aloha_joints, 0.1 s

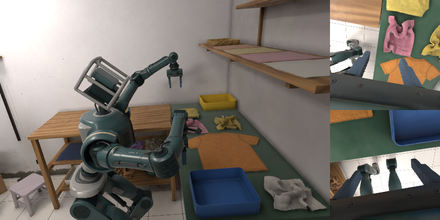R joints 102 40 -86 113 -77 97 -106, 395 -132 142, 0 0 -100, 0 -100 0, 110. L joints 138 52 -115 60 108 -115 -93, 462 459 337, 2 -1 -100, 99 -13 2, 65. Torso joints 265. Base. Camera 266 -994 723, 7 93 -36, 99 -10 -7
[2.415, 0.915, -2.014, 1.043, 1.880, -2.013, -1.616, 0.59, 1.774, 0.699, -1.509, 1.975, -1.350, 1.685, -1.848, 1.00, 0.265, 0.000, 0.000, 0.000]

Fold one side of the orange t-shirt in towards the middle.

[2.412, 0.919, -2.009, 1.056, 1.872, -2.015, -1.766, 0.56, 1.775, 0.698, -1.508, 1.974, -1.349, 1.686, -1.848, 1.00, 0.264, 0.000, 0.000, 0.000]
